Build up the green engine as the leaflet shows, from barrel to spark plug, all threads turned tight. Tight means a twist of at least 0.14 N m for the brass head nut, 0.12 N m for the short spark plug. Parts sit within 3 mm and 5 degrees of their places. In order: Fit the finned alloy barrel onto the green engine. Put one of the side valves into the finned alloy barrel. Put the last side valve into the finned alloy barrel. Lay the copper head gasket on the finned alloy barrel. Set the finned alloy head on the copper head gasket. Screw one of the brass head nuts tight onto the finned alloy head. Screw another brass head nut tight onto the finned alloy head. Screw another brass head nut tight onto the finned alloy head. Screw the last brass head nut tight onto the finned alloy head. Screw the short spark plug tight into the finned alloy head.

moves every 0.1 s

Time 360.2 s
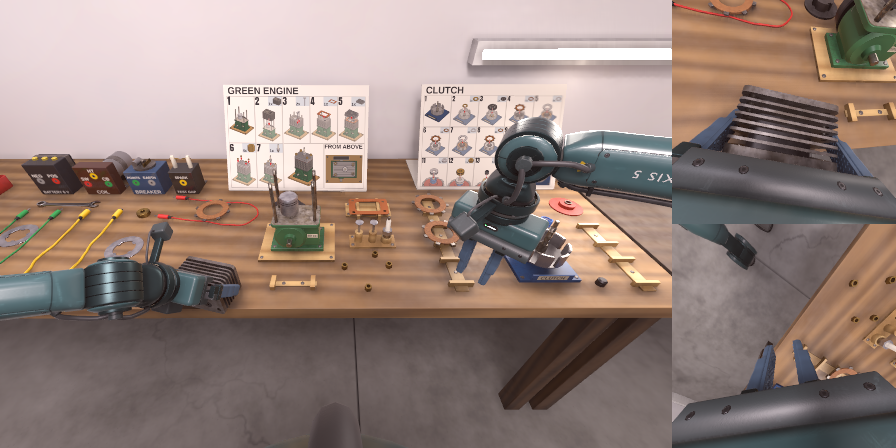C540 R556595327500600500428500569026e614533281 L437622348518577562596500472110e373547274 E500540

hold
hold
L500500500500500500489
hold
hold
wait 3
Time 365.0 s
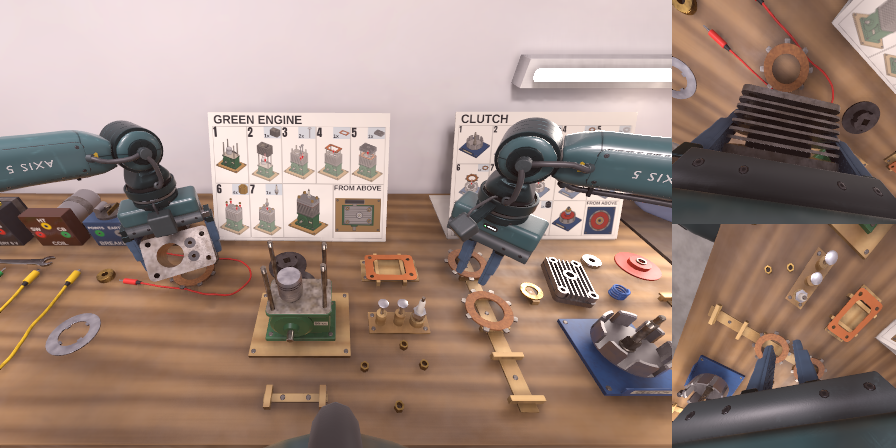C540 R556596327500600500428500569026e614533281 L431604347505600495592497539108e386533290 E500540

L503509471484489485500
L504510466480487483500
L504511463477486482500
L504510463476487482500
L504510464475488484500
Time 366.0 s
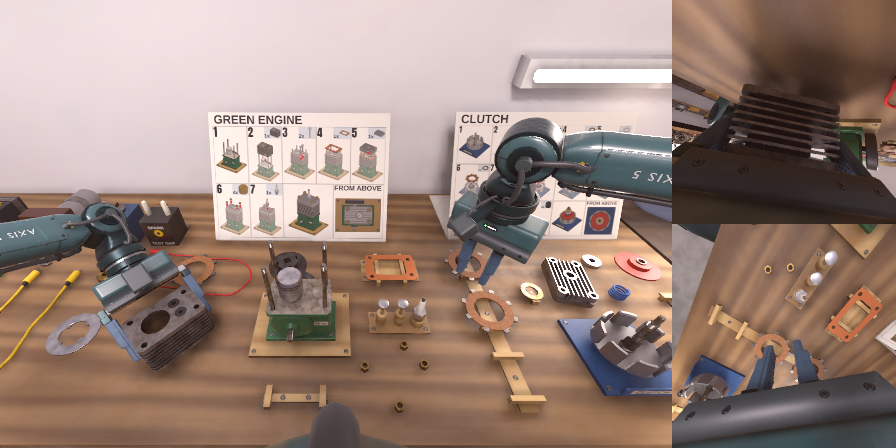C540 R556596327500600500428500569026e615533281 L433619318555564447569500572108e379550284 E500540

L500513500
L499509500
L500505500
L500504500
L500502500
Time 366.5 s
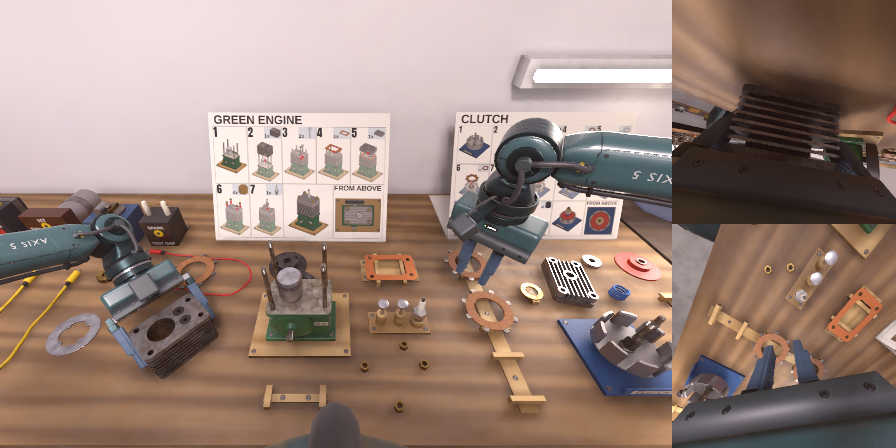C540 R556596327500600500428500569026e614533281 L433623318555564447569500572108e381552285 E500540

hold
hold
L500502500500500500510
hold
L500495499
L500483499
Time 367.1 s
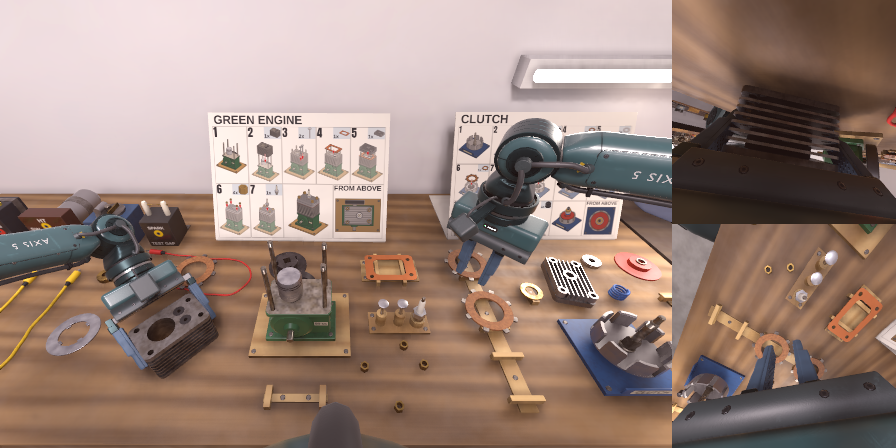C540 R556596327500600500428500569026e614533281 L433624318555564446569501572110e381552285 E500540

L500468500500499501500
L500457500500498503500
L499458501498492511500
L498472501496482522500
L497484502496474529500e493477488
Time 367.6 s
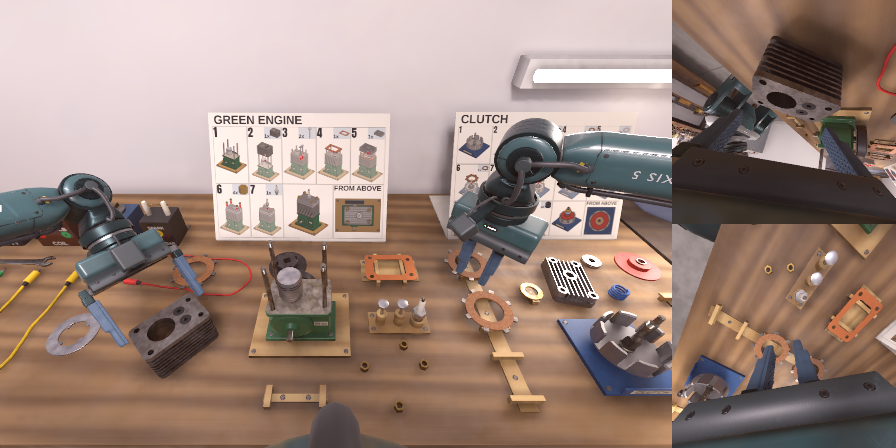C540 R556596327500600500428500569026e614533281 L433605318550572452558513580110e376543279 E500540

L497489503496471530500
L497490503498469529500
L497491503500467527500
L498493502501466526500
L500496500503465524500
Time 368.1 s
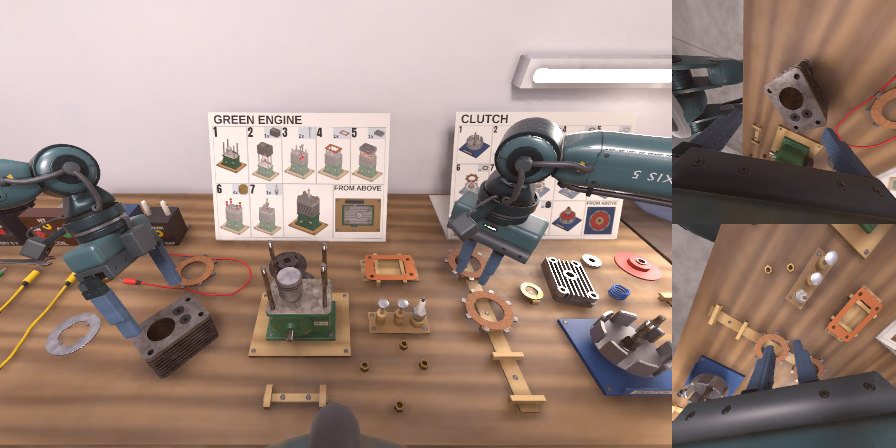C540 R556596327500600500428500569026e614533281 L432600320527593474493528596110e373534274 E500540

L501502499505464522500
L499507500507464519500e501491499
L498508502508470515500e503490502
L499506502507477511500e502494502
L499504501505484507500
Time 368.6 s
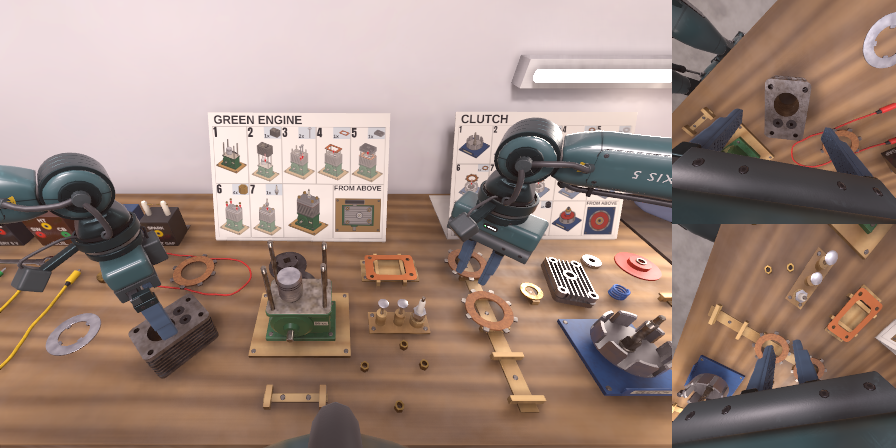C540 R556596327500600500428500569026e614533281 L431602320506600495439508579110e374530274 E500540

L499503501503490504500
L499502501501494502500
L500502500501497501500
hold
L500500499500499500500
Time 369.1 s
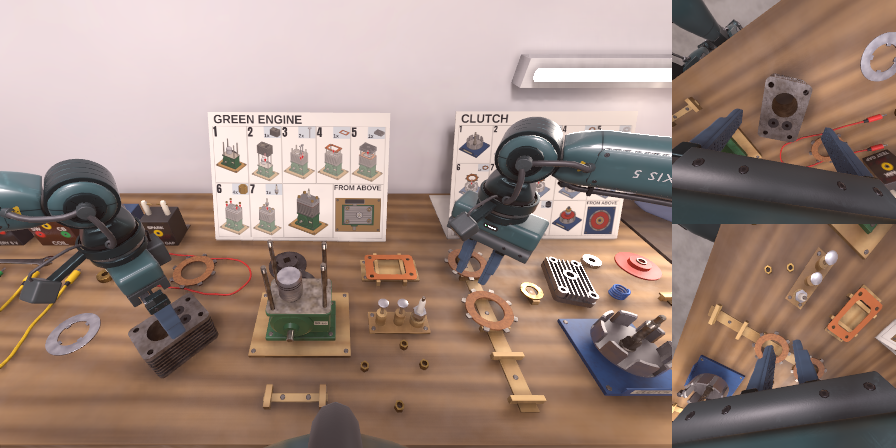C540 R556595327500600500428500569026e614533281 L431603320501600500428500570110e374529275 E500540

L499500500
hold
L500500500
hold
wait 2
L501510500500501500480
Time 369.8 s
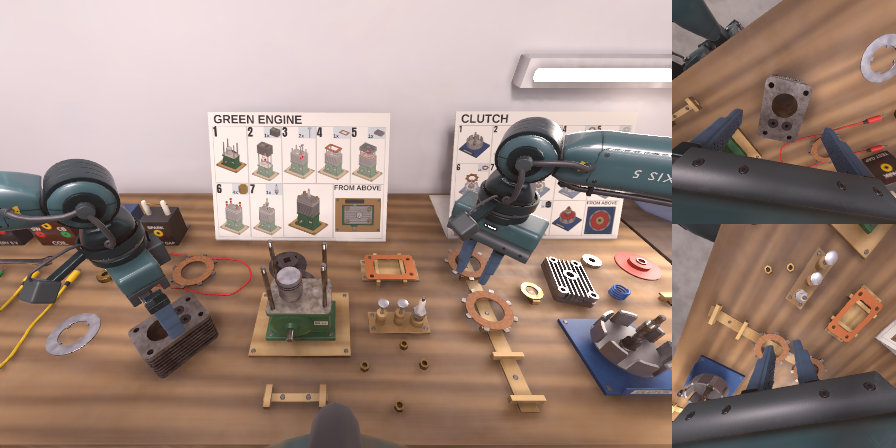C540 R556595327500600500428500569026e614533281 L431604320501600500428500569110e374530275 E500540

L501520499
L501526499
L501526500
L501523500
L500519500
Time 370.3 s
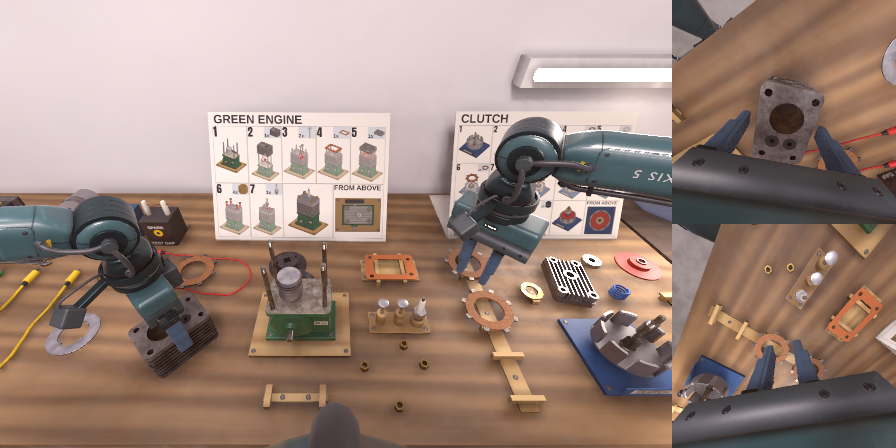C540 R556595327500600500428500569026e614533281 L432616320501600500428501570090e375533278 E500540

L500513500
L500509500e501508502
L500505500e500506501
L500503500e500504500
L500501500
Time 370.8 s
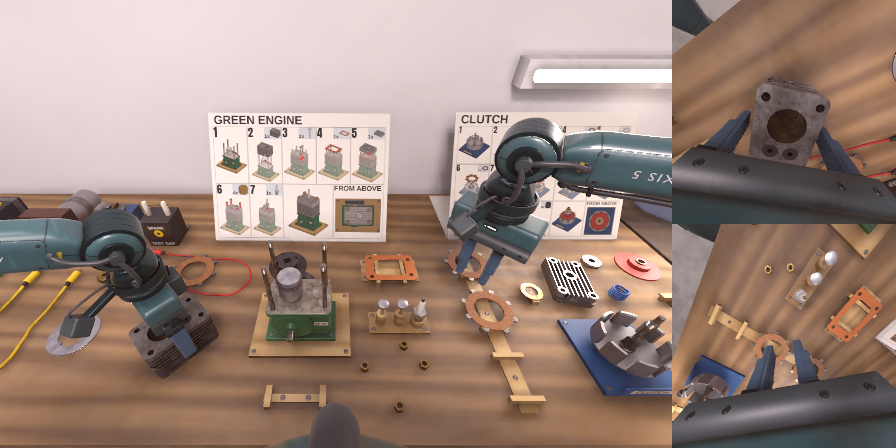C540 R556596328500600500428500569026e614533281 L432620320501600500428500570090e376536279 E500540

hold
hold
L500500500500500500474
hold
hold
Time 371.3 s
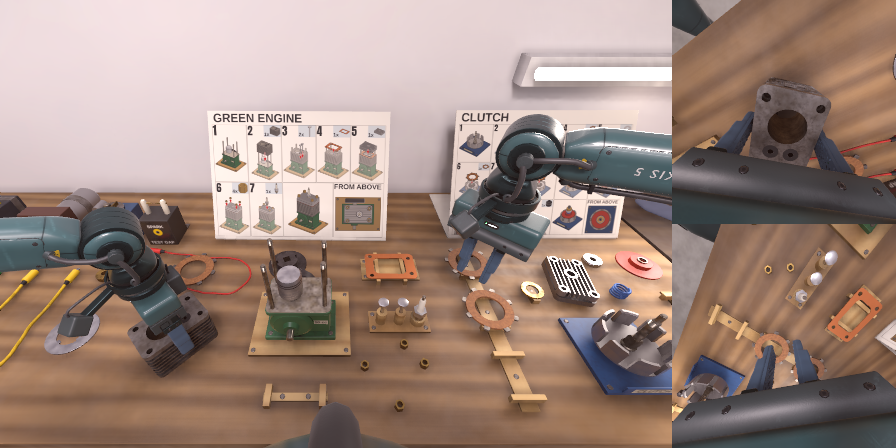C540 R556595327500600500428500569026e614533281 L432620320501600500428500570072e376536278 E500540

hold
hold
hold
hold
L500500500500500500490
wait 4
L502489500500501500500
L504476501500503500500
L511460503500508500500
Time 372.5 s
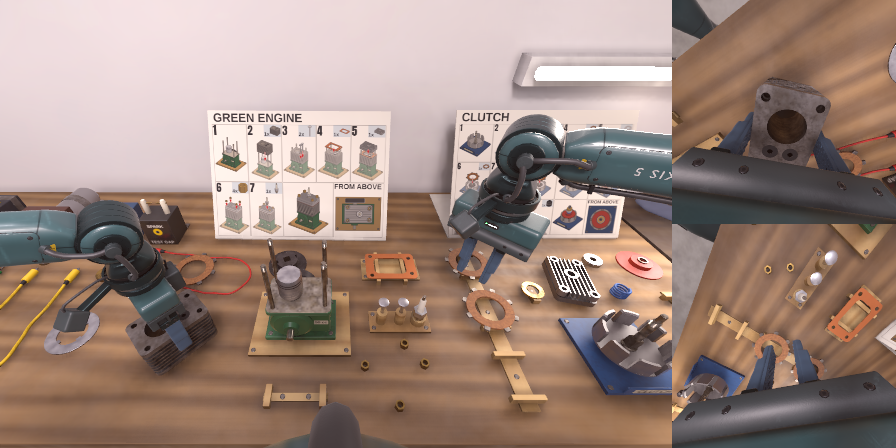C540 R556595327500600500428500569026e615533281 L432617319500600500429501571072e375534278 E500540

L517449503500513500500
L521444504501516500500
L521444505501516500500e511476509
L521446505500516500500e512475510
L521446505500516500500e514476510
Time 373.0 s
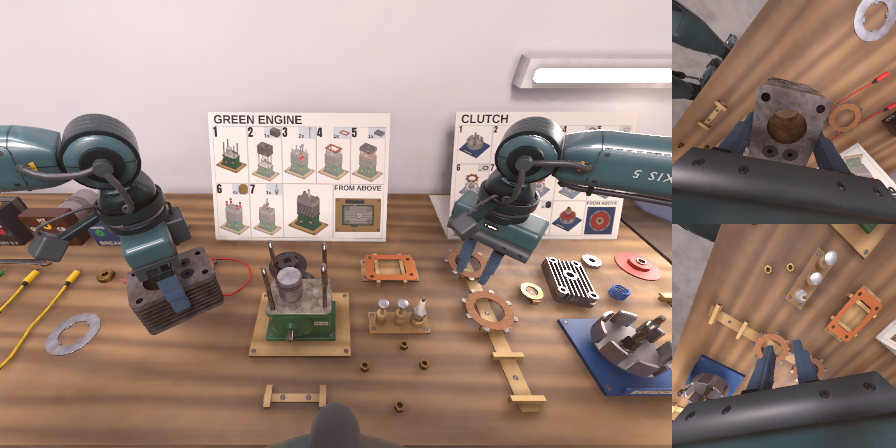C540 R556596327500600500428500569026e614533281 L442589322500600500451500587072e380525281 E500540

L523447504500517500500e517477511
L527449505500517500500e520476513
L537462507500518500500e528479521
L546477510501518500500e535483527
L551491511501517500500e539489529
